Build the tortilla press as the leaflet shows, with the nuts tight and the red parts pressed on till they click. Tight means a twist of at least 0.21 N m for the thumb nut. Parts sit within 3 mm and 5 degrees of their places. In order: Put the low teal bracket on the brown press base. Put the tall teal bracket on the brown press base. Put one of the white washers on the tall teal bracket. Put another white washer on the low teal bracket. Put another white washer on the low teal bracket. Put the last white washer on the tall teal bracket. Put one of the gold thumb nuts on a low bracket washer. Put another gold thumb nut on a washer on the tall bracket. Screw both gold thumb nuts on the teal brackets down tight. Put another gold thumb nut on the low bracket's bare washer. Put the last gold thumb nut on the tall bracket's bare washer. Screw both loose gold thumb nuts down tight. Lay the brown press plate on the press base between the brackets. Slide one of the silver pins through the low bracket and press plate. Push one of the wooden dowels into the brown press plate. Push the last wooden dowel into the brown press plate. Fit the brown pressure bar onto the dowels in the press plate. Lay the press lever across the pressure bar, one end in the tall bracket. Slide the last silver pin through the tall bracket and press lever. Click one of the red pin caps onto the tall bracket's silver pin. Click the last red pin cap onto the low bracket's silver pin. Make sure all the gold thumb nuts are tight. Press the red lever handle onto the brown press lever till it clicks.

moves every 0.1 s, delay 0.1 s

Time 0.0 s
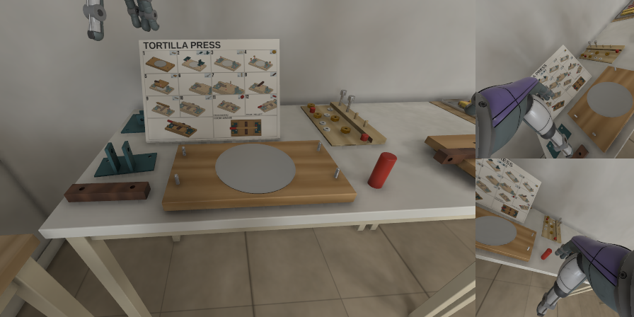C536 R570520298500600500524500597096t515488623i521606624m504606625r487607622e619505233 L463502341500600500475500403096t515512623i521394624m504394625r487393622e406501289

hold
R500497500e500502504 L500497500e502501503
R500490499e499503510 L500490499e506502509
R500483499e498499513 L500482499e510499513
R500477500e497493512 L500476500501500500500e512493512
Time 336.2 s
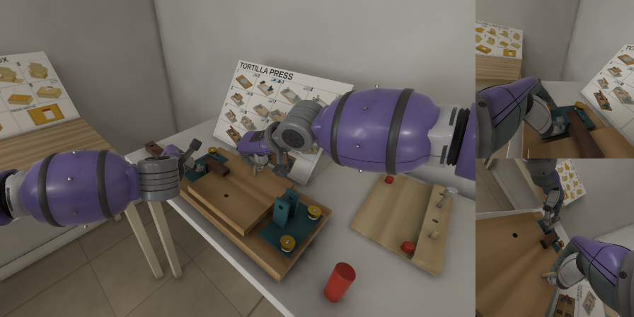C536 R513585365514592536415493552000t515536624i516556626m506545563r490543556e577522285 L472586370543570557572512432017t515476624i515431626m506456574r490460566e404547292

hold
R500502500
hold
R500502500
hold
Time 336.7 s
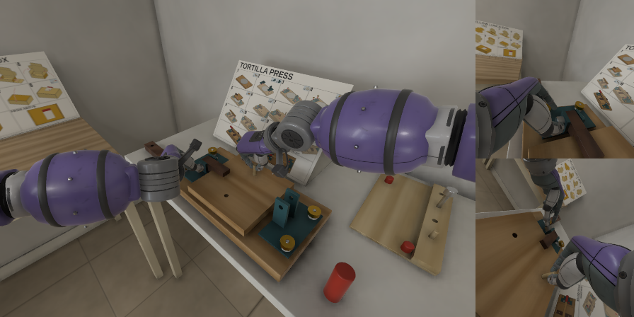C536 R513585365514592536415493552000t515536624i516556626m506545563r490543556e577522285 L472586370543570557572512432017t515476624i515431626m506456574r490460566e404547292

R500502500
hold
Rt502510497i502490497
Rt501503499i501497499
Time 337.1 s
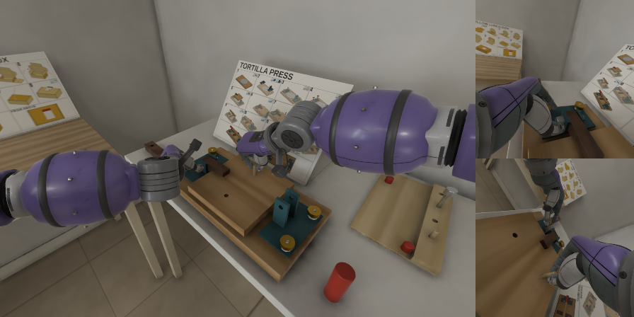C536 R513585365514592536415493552000t515536624i516556626m506545563r490543556e577522285 L472586370543570557572512432017t515476624i515431626m506456574r490460566e404547292

R500500500t500499500i500501500
R500499500t500498500
R501495501498500501500t500498500i499501500
R502485504489501504500t500498500i499502500e496508502
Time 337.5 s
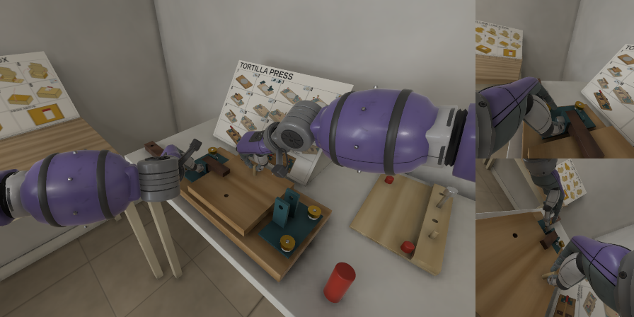C536 R513585365514592535415493552002t515535624i516557626m506545563r490543556e577522285 L472587370543570557572512432017t515476624i515431626m506456574r490460566e404547292

R503477506479500508500t500495500i499507499m500500502r500499502
R502482505476499510500t500497500r500499505
R501490504479498508500i500504500m500499507r500499506
R500496502487499505500i500501500m500499504r500499505
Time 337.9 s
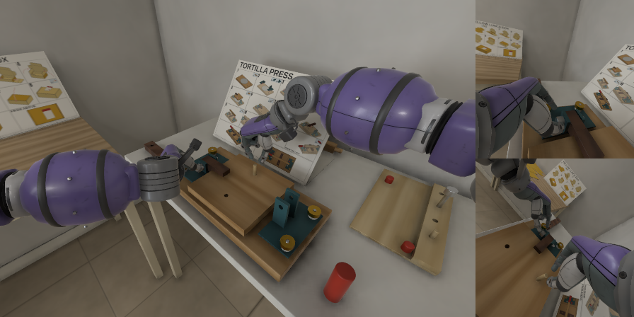C536 R514577366505599511416498553008t514531624i515562625m506545564r490542558e571526287 L472586370543570558572512432017t515476624i515431626m506456574r490460566e403547292

Rm500499507r500499505
Rm500500505r500499504
Rm500500505
Rr500500502
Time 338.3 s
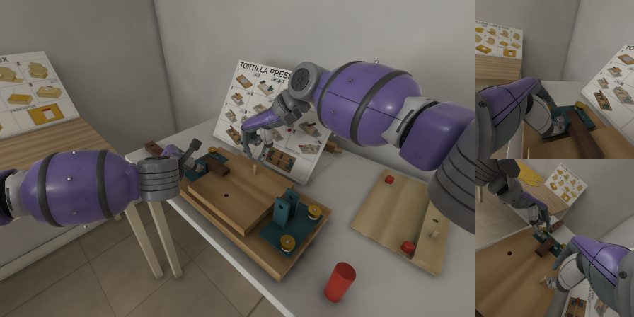C536 R514576366500600499415500553008t514531624i515564625m506543572r490541564e565528289 L472586370543570557572512432017t515476624i515431626m506456574r490460566e404547292

Rr500500501
Rt505501500i499504501m500500502
Rt528514497i499522501m499500514r500499507
Rt546532485i502552492m497529546r498506531
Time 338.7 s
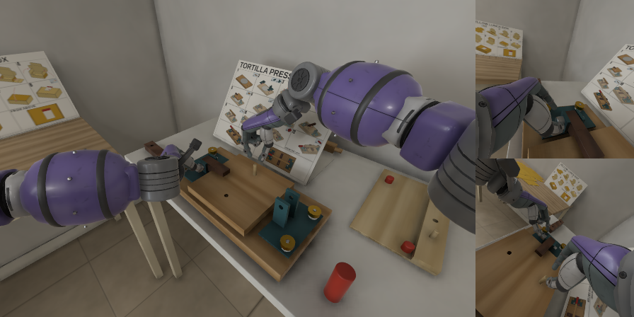C536 R514576366500600500415500553009t518531625i515566626m507543575r490540566e565528289 L472586370543570557572512432017t515476624i515431626m506456574r490460566e404547292

Rt545548468i505565479m495581544r495546553
Rt521555457i510551476m497602515r488595530
Rt497545462i509529479m501577486r490593502
Rt490527477i507513488r498556482
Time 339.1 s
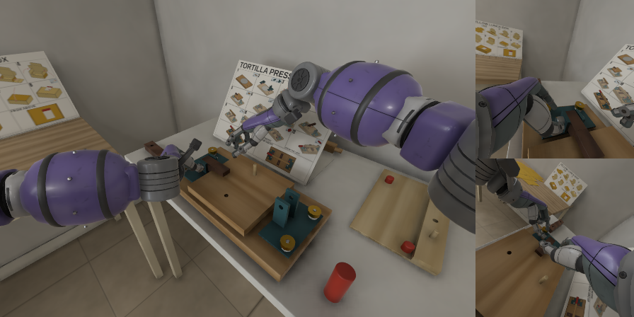C536 R514576366500600500415500553032t569585589i522634606m502631620r480606620e565528289 L472586370543570557572512432017t515476624i515431626m506456574r490460566e404547292

Rt493509493i502502498m502507494
Rt499493506i495479518m500480512r502494505
Rt494478513i491445529m499432515r505455517
Rt483465513i492419522m501404483r509413497
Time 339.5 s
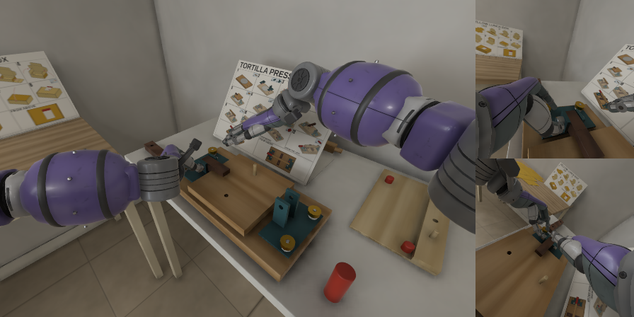C536 R514576366500600500415500553020t559598579i523630610m504635616r480634607e565528289 L472586370543570557572512432017t515476624i515431626m506456574r490460566e404547292

Rt469456502i497430508m502423455r509415460
Rt470463497i501457497m503464454r506449451
Rt480476493i501484497
Rt490489496i500496499m501499493
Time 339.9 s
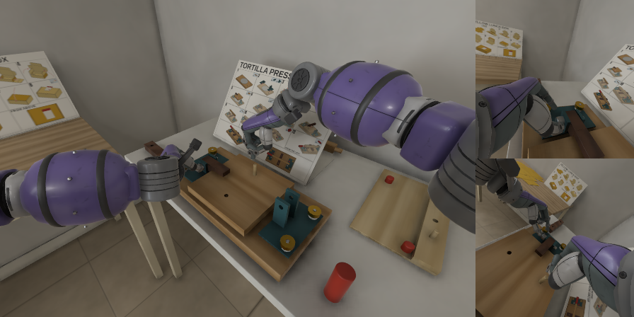C536 R514576366500600500415500553000t529551586i517552626m506544578r490540575e565528289 L472586370543570557572512432017t515476624i515431626m506456574r490460566e404547292

Rt497498497i500497499r500500494
R500502500t499499498i500498499m500500499
R500506500t499499498r500501496
R500508500t498499498
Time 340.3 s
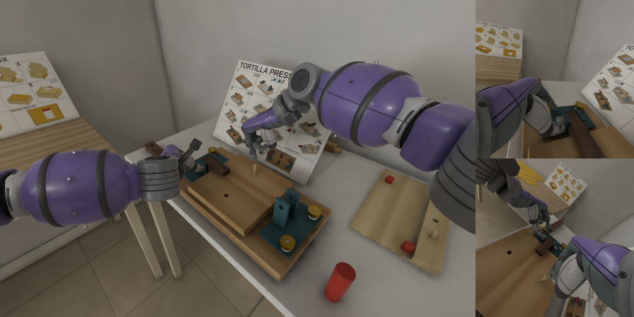C536 R514577366500600500415500553000t523545582i517548624m507544575r490540567e565528289 L472586370543570557572512432017t515476624i515431626m506456574r490460566e404547292

R501508500
R500507500
R500507500
R500505500
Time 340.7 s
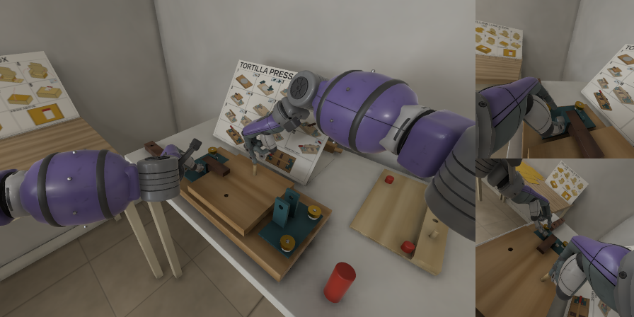C536 R514581366500600500415500553000t521544580i517548624m506544575r490541566e565530289 L472586370543570557572512432017t515476624i515431626m506456574r490460566e404547292

R501504500i499503501
R501506500500500500500
R501508500
R501510500
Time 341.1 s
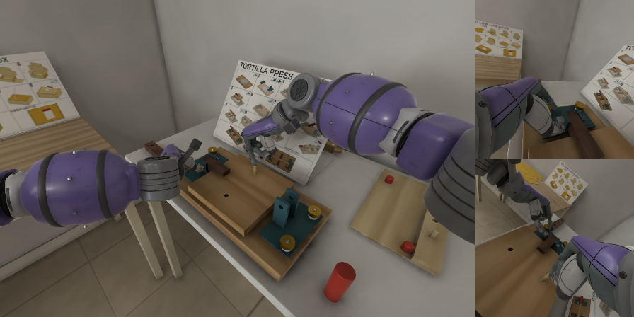C536 R514581367499600500415499553000t521544580i517548624m506544575r490541566e565531289 L472586370543570558572512432017t515476624i515431626m506456574r490460566e404547293

R502512499
R502513499i500503501
R503514500
R502515500
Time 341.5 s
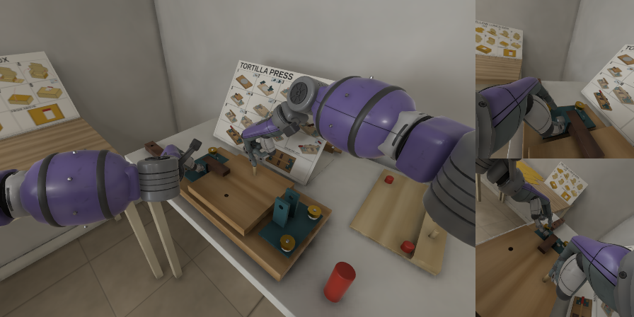C536 R513582367499600500415499553000t521544580i518546624m506544575r490541566e565531289 L472586370543570558572512432017t515476624i515431626m506456574r490460566e404547293

R502515500
R502513499
R502511499i499505502
hold
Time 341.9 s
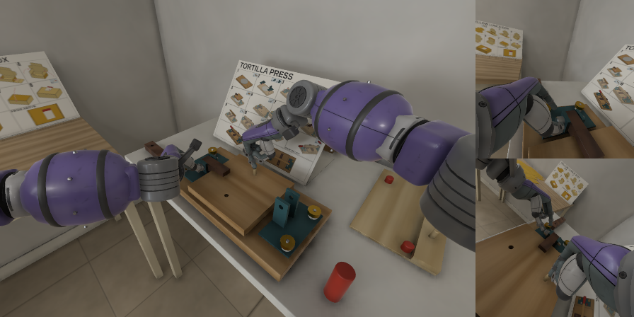C536 R513584367499600500415499553000t521544580i518546623m506544575r490541566e565533289 L472586370543570558572512432017t515476624i515431626m506456574r490460566e404547293

Ri499504501
Ri499503500
Ri499502500
R503513499i499505502
